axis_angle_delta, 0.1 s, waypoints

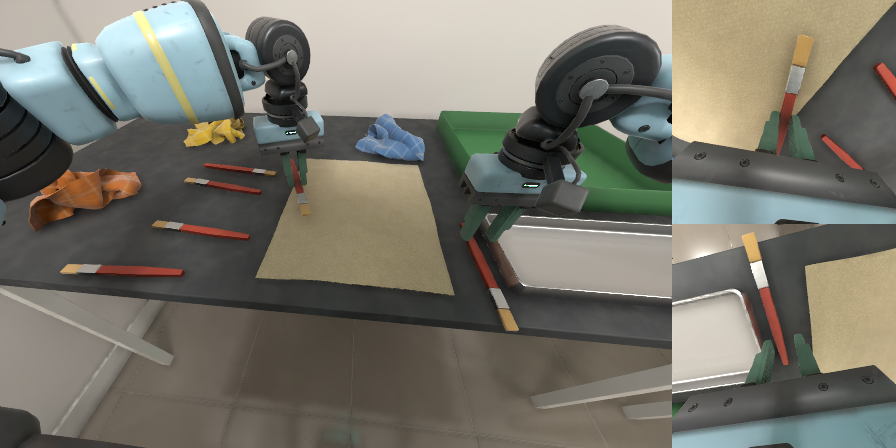R 511 -195 51, 0 0 -100, -4 100 0, 29. L 627 125 48, 1 0 -100, -38 93 0, 15. Base. Head 6 46. Camera 253 8 312, 69 7 -72, 10 -100 0

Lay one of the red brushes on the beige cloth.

right position: -1.3 -0.4 -0.1; rotation: -0.03 0.11 -0.99 0.5
left position: -1.8 -2.2 0.2; rotation: -0.02 0.02 1.00 16.1; gripper: 1.3
base: 0.0 0.0 0.0
head: 0.5 -0.1
